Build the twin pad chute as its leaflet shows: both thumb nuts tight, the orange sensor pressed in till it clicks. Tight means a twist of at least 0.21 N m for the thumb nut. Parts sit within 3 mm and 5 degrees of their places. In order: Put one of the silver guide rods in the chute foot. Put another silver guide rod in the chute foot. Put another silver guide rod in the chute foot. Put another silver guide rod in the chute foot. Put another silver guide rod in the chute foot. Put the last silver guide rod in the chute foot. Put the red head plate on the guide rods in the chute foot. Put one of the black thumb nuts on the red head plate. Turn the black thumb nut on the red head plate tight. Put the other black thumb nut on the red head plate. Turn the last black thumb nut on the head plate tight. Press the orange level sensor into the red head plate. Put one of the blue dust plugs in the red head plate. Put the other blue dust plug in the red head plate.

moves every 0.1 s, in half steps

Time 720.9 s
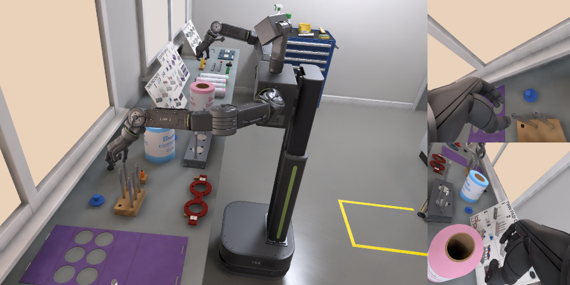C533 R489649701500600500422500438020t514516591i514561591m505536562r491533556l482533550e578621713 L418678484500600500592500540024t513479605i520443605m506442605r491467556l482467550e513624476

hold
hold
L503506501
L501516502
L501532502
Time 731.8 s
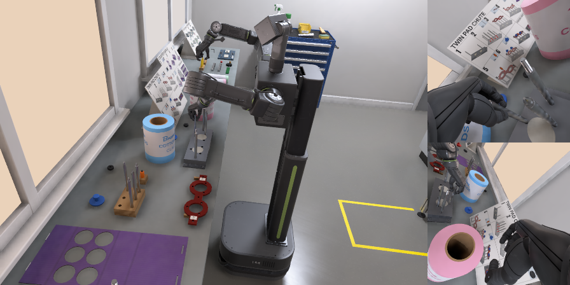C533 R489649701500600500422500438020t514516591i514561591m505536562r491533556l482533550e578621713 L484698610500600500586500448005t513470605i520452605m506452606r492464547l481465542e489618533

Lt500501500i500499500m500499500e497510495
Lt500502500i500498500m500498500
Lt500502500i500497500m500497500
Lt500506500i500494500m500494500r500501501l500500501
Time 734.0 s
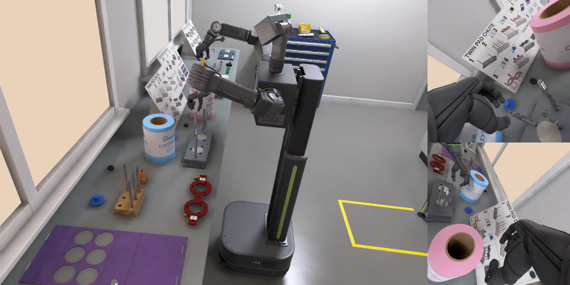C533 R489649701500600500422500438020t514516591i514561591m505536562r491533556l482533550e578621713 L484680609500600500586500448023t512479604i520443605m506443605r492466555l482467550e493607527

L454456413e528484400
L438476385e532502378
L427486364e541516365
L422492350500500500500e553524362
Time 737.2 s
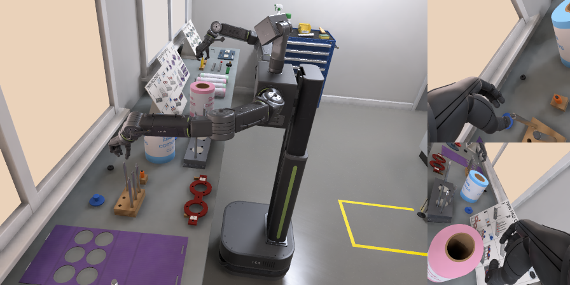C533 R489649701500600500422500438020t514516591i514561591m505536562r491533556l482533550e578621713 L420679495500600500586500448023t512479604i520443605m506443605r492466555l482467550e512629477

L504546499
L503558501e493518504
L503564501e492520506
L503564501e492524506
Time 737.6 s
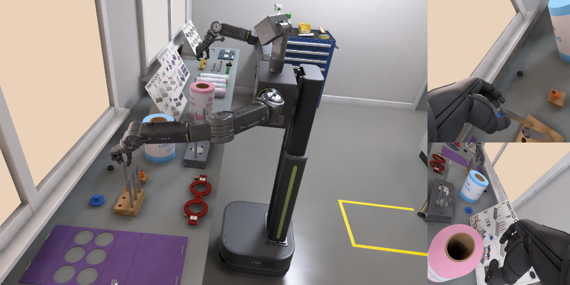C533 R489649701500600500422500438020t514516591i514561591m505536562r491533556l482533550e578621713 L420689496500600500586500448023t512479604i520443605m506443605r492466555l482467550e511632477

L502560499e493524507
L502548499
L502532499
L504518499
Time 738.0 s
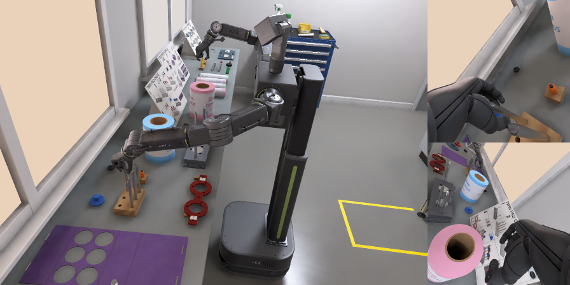C533 R489649701500600500422500438020t514516591i514561591m505536562r491533556l482533550e578621713 L420697495500600500586500448023t512479604i520443605m506443605r492466555l482467550e510635478

hold
hold
Lt500497500i500502500m500503500
Lt500495500i500504500m500505500
Lm500506500
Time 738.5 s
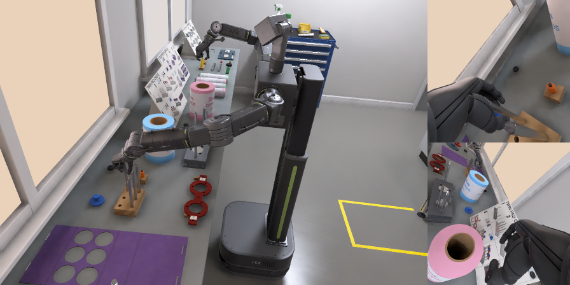C533 R489649701500600500422500438020t514516591i514561591m505536562r491533556l482533550e578621713 L420698495500600500586500448019t513476604i520444605m506445606r492466555l482467550e510636478

Lt500496500i500504500m500506500
Lt500496500i500504500m500506500
Lt500496500i500504500m500506500
Lt500496500i500504500m500506499
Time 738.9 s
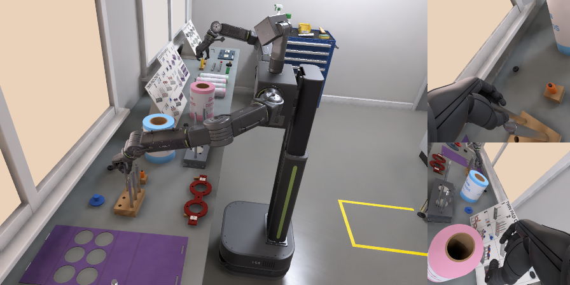C533 R489649701500600500422500438020t514516591i514561591m505536562r491533556l482533550e578621713 L420698495500600500586500448009t513472605i520449605m506452606r492466555l482467550e510636478

Lt500501500i500504500m500501499
Li500504500
Li500505500
Li500505500
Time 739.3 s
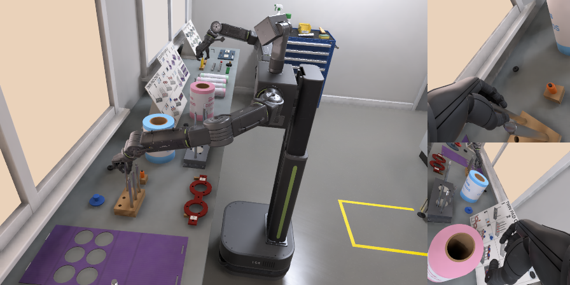C533 R489649701500600500422500438020t514516591i514561591m505536562r491533556l482533550e578621713 L420698495500600500586500448008t513474605i520454605m506452605r492466555l482467550e510636478

Lt500497499i499502500
Lt500492498i499501499m499503499r500500499l500500499
Lt501490498m499504499r500500497l501500498
Lt501492498i499502499
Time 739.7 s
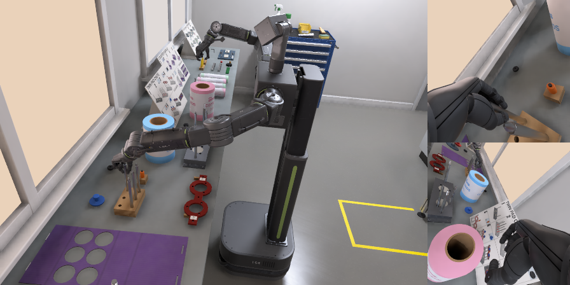C533 R489649701500600500422500438020t514516591i514561591m505536562r491533556l482533550e578621713 L420698495500600500586500448005t513471604i520455605m505452605r492466554l482467549e510636478

Li499503499m500505498l501500498
Li499504498r500500498l500500498
Lt500494498r500500498l500500498
Lt500493498i499503499r500500498l500500498
hold
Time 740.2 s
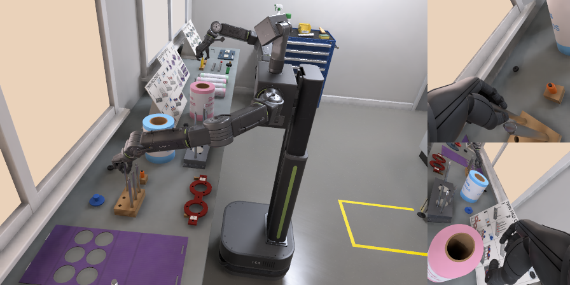C533 R489649701500600500422500438020t514516591i514561591m505536562r491533556l482533550e578621713 L420698495500600500586500448005t513471604i520455605m505453605r492466551l482467546e511636478

Lr500499498l500499499
L502494499
L502488499
L502472499
L503454501r499499499l500499499
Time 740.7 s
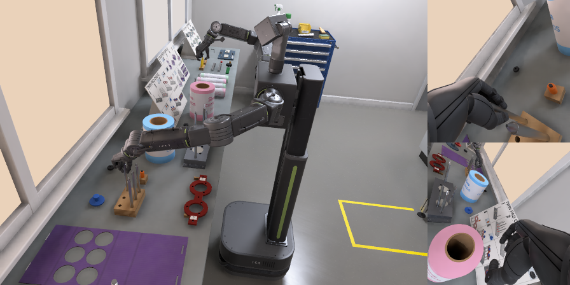C533 R489649701500600500422500438020t514516591i514561591m505536562r491533556l482533550e578621713 L420696495500600500586500448005t513471604i519455605m505453605r492465549l482466545e511635477

L505434504500502500500
L509416511500504500500
L519406526500508500500t500491498m500505498l500500499e516460492
L535404546500514500500t500490497i500504498m500506497r500499499e524456486
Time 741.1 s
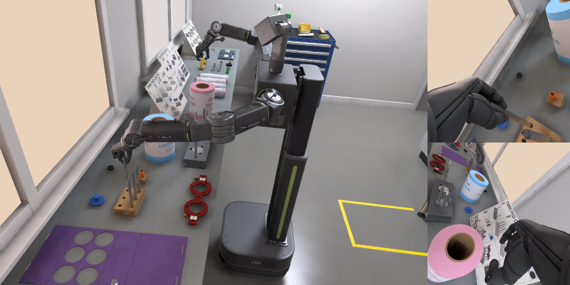C533 R489649701500600500422500438020t514516591i514561591m505536562r491533556l482533550e578621713 L421684497500600500584500446005t513471604i519455605m505453605r491465548l482465544e513630476

L551404567502520499500
L562402583502526499500
L568398592502528499500i499503499m499507497r500500499
L571398597500530500500
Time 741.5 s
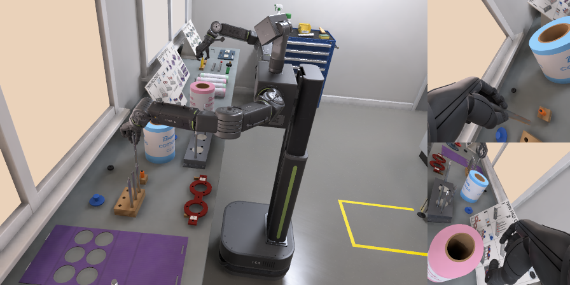C533 R489649701500600500422500438020t514516591i514561591m505536562r491533556l482533550e578621713 L430667510500600500577500436004t513471604i520456605m506453605r491464547l482465543e518624473

L574398602500534500500e513462501
L580402610502538499500e507460507
L589410624501544497500
L599424636501552497500
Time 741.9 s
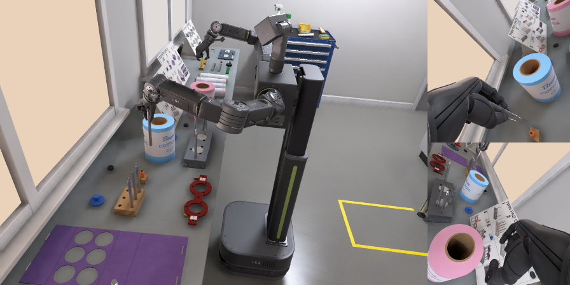C533 R489649701500600500422500438020t514516591i514561591m505536562r491533556l482533550e578621713 L443651528499600500562501421004t513471604i520455605m505453606r491464547l482465543e520618473

L604446642501560497500
L604472640502564499500e474476529
L603502641502562499500e467480534
L604530642502560499500e458484542
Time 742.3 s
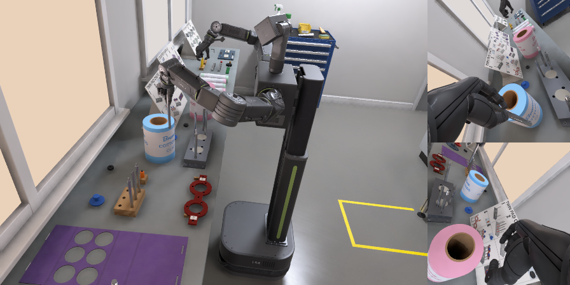C533 R489649701500600500422500438020t514516591i514561591m505536562r491533556l482533550e578621713 L460645552499600500531500405004t513471604i520455605m505453606r491464547l482465543e517613477

L603558641501552497500e452494546
L596580631502542499500e448502549
L587596617503530498500e448508551
L578604604503522498500e449510553
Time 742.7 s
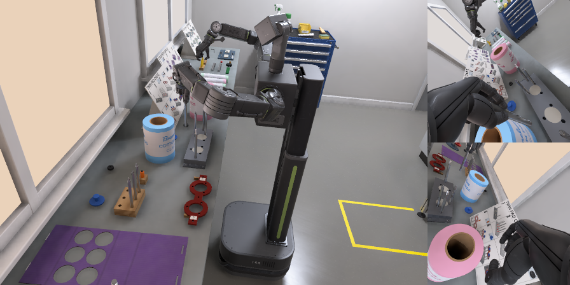C533 R489649701500600500422500438020t514516591i514561591m505536562r491533556l482533550e578621713 L476657575499600499505499400004t513471604i520455605m505453606r491464547l482465543e509612485

L574608595503518498500e447512561
L568606589502516499500
L564598582502514499500
L558588574503512501500
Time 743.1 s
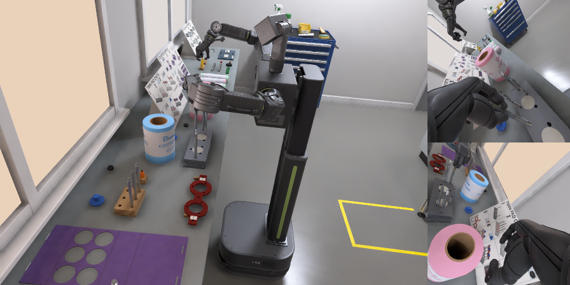C533 R489649701500600500422500438020t514516591i514561591m505536562r491533556l482533550e578621713 L488674590500600499495499400004t513471604i520455605m505453606r491464547l482465543e500614497

L550574561503510501500
L542560549503508501500e470508563
L531546537e478504550
L523532523502504499500t499491497i499503499m500508496e485504539
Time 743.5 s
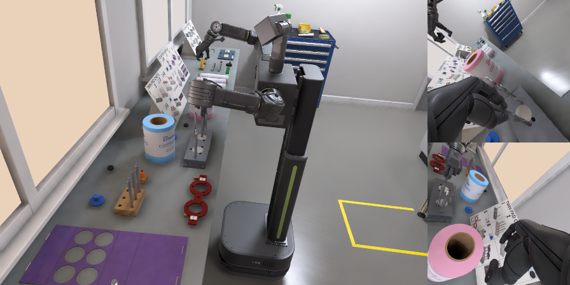C533 R489649701500600500422500438020t514516591i514561591m505536562r491533556l482533550e578621713 L495686600500600500490500401004t513471604i520455605m505453606r491464547l482465543e494615508

L514518514
hold
hold
hold
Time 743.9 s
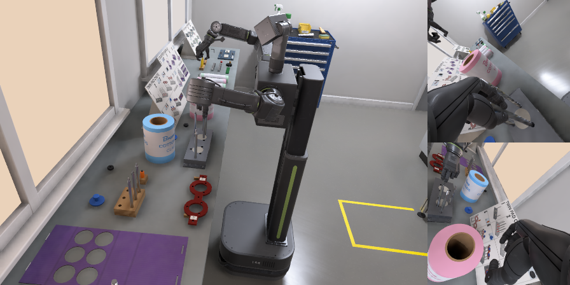C533 R489649701500600500422500438020t514516591i514561591m505536562r491533556l482533550e578621713 L496688602500600500489500401004t512471604i520456605m506453605r491464547l482465543e493615511

hold
hold
hold
hold
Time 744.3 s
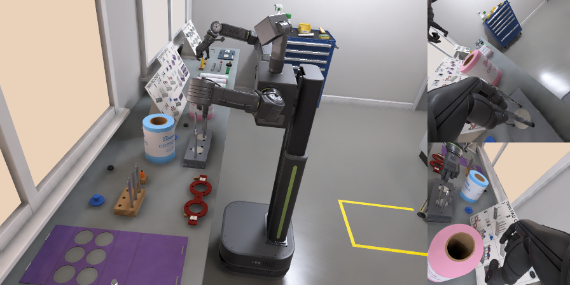C533 R489649701500600500422500438020t514516591i514561591m505536562r491533556l482533550e578621713 L496688602500600500489500401004t512471604i520456605m506453605r491464547l482465543e493615511

hold
hold
L502498496
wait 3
L503502498t500490497i500502499m499508495
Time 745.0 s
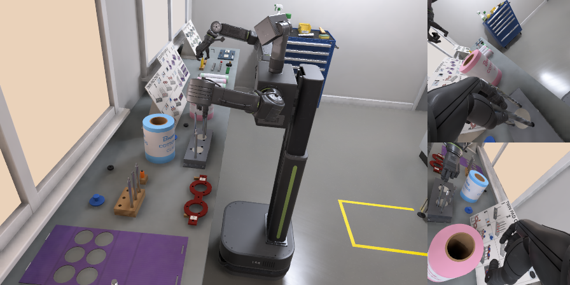C533 R489649701500600500422500438020t514516591i514561591m505536562r491533556l482533550e578621713 L496688602500600500489500401004t512471604i520456605m506453605r491464547l482465543e493615510

L505508497
L505512497
L503514498
L503516498
